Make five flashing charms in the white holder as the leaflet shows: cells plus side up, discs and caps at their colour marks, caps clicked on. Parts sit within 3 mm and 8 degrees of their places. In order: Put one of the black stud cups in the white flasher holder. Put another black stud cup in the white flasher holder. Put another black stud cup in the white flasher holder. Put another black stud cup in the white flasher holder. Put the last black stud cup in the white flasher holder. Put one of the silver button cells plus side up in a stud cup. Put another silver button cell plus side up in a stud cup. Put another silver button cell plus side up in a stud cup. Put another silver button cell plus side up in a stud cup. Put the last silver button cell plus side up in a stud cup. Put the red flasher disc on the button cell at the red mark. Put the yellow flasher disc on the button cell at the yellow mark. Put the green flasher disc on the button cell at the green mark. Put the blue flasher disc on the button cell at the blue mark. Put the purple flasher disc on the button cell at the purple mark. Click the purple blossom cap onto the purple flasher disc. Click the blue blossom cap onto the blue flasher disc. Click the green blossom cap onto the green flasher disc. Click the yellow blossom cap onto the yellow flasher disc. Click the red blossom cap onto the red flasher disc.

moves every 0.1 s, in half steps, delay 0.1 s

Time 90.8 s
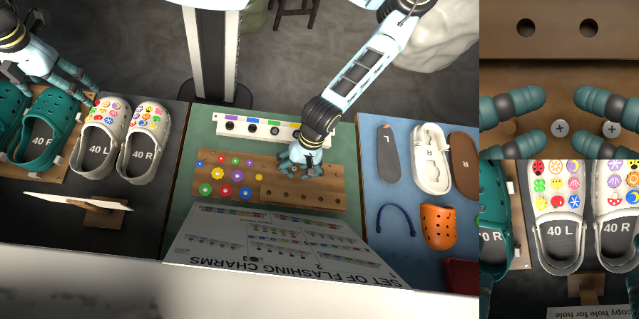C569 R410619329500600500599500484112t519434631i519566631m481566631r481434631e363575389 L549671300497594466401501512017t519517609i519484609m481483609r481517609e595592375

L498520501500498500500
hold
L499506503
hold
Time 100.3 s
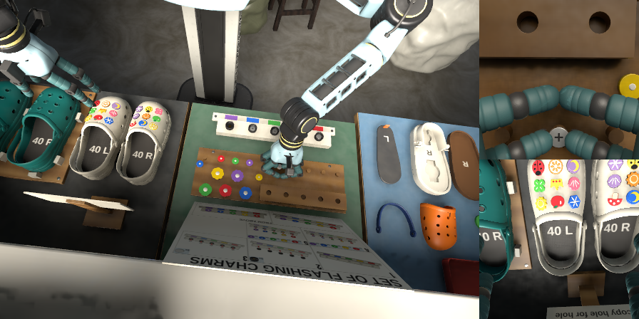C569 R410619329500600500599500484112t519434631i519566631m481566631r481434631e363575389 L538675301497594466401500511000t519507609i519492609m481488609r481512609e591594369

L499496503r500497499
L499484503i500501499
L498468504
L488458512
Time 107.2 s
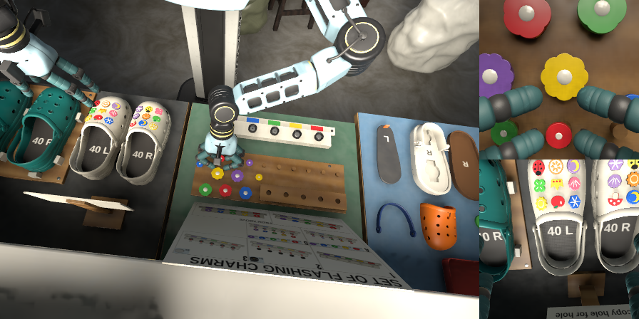C569 R409619329500600500599500484112t519434631i519566631m481566631r481434631e363575389 L494674307497594466401500511021t519519609i519482609m481481609r481519609e566599348

L501500502t500495500i500505500m500505500r500495500
Lt500495500i500505500m500505500r500495500
Lt500500499i500501500m500501499r500499499
Lt500500499i500501499m500503498r500498498
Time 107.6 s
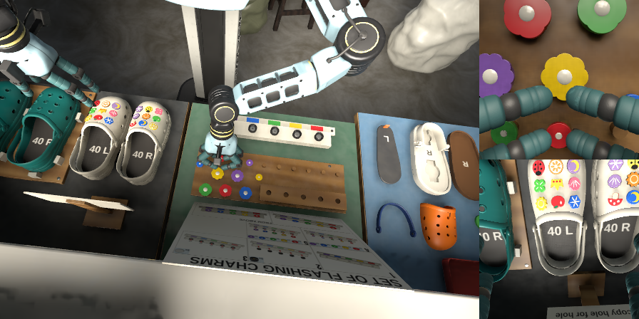C569 R409619329500600500599500484112t519434631i519566631m481566631r481434631e363575389 L494674307497594466401500511006t519511609i519489609m481487610r481513610e566599348

Lt500500498i500502497m500504496r500496496
hold
L501496502t500498499i500503498m500505497r500495497
L502478503
L510460505
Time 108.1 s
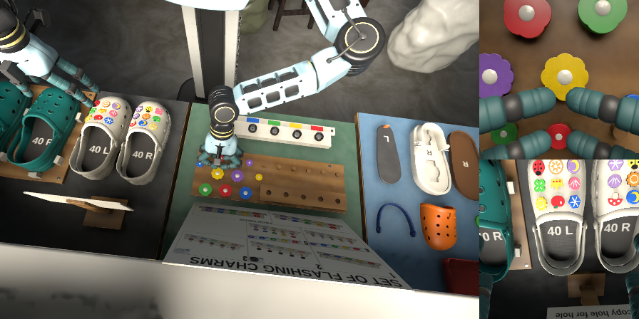C569 R409619329500600500599500484112t519434631i519566631m481566631r481434631e363575389 L494674307497594466401500511004t519511607i519490606m481487609r481513608e566599348

L542450512
L577456519
L604472526
L616486531
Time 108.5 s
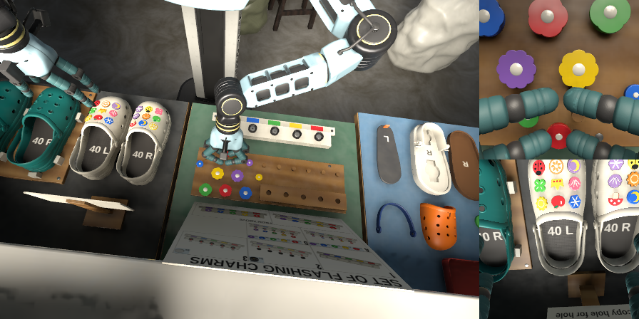C569 R409619329500600500599500484112t519434631i519566631m481566631r481434631e363575389 L500667308496594466401500511002t519510607i519492606m481487609r481513609e572596351

L622494532
L622498532
L622500532
L622500532
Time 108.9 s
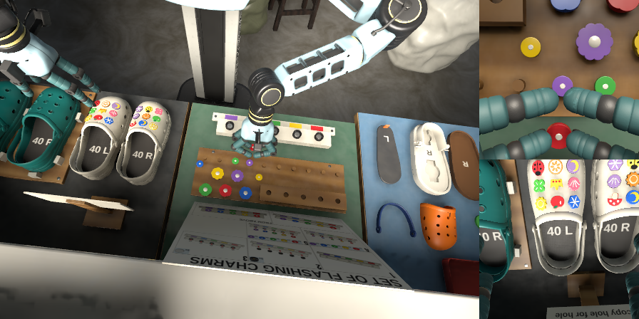C569 R410619329500600500599500484112t519434631i519566631m481566631r481434631e363575389 L520665313496594466401500511002t519510607i519492606m481487609r481513609e588593365

L623500534
L623500534
L622500532
L622498532
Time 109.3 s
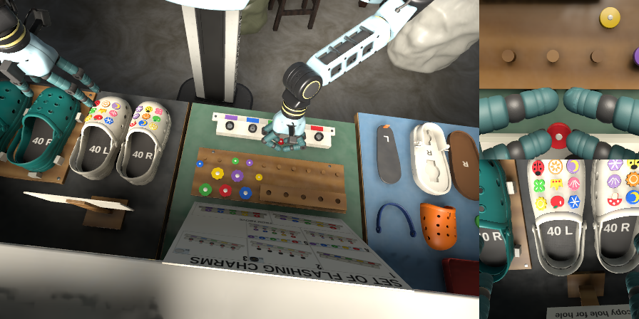C569 R410619329500600500599500484112t519434631i519566631m481566631r481434631e363575389 L541666318496594466401500511002t519510607i519492606m481487609r481513609e599591384

L622498532e520488604
L616502531e512490598
L594510525e505494571
L565516519e501496541
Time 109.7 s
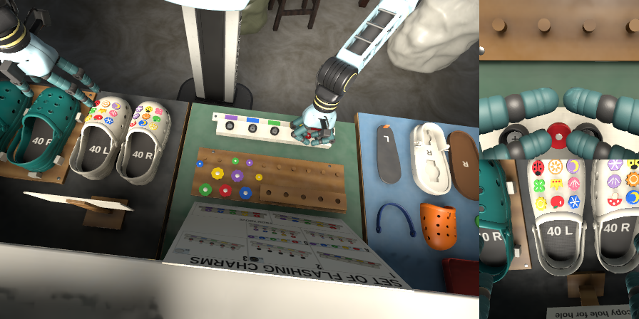C569 R410619329500600500599500484112t519434631i519566631m481566631r481434631e363575389 L562666323496594466401500512002t519510607i519492606m481487609r481513609e604589403

L537514511e499500517
hold
hold
hold
